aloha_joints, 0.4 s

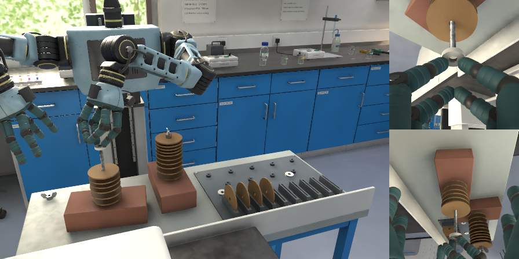R joints 119 56 -116 91 -57 73 38, 522 -232 224, 7 37 -93, -99 17 0, 112, tips 19 -66 131, 19 66 131, -19 66 131, -19 -66 131. L joints 75 2 -59 77 59 -87 -79, 552 -105 224, 31 -36 -88, 79 61 2, 9, tips 19 12 130, 19 -14 130, -19 -6 128, -19 6 128. Torso joints 678. Base. Camera 1255 -88 534, -87 28 -39, 31 95 0
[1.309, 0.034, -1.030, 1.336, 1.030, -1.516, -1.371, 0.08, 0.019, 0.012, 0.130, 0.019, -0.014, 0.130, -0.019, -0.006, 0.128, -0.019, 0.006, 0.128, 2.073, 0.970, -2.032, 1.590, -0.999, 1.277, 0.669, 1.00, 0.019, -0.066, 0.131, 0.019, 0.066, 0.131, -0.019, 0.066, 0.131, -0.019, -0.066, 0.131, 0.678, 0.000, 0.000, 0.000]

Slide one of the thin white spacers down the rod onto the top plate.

[1.315, 0.014, -1.046, 1.298, 1.027, -1.524, -1.383, 0.00, 0.019, 0.004, 0.127, 0.019, -0.001, 0.124, -0.019, 0.001, 0.125, -0.019, -0.001, 0.125, 2.073, 0.970, -2.032, 1.590, -0.999, 1.277, 0.669, 1.00, 0.019, -0.066, 0.131, 0.019, 0.066, 0.131, -0.019, 0.066, 0.131, -0.019, -0.066, 0.131, 0.678, 0.000, 0.000, 0.000]
